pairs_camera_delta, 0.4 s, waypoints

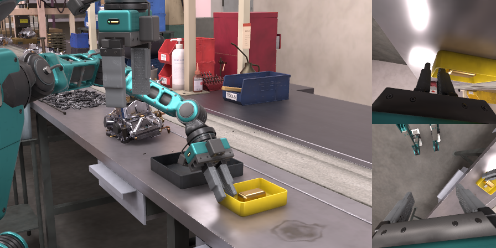R -86 -48 723, 1 97 24, 26 -24 94, 94. L 86 152 1038, 35 84 -41, 87 -13 48, 18. Camera 437, -1 -97 -24

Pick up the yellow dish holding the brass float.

L: position x=+0 y=+0 z=+0 grip=-18
